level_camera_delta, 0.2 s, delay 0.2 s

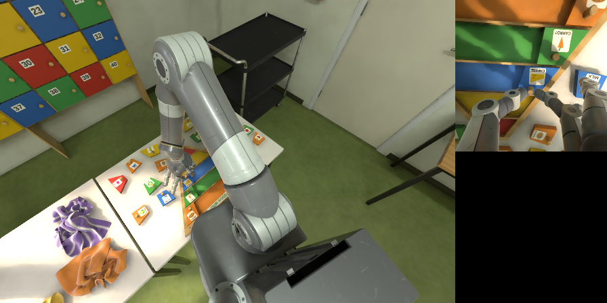R -217 893 411, 0 100 -2, -71 -1 -70, 13, tips 0 -20 175, 30 99 175, 0 16 178, -30 99 175. Base. Camera 945, 0 85 53, 100 0 0

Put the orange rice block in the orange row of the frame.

R459463512500496500518t500492500i500520487m500510500r500520487 B500500500
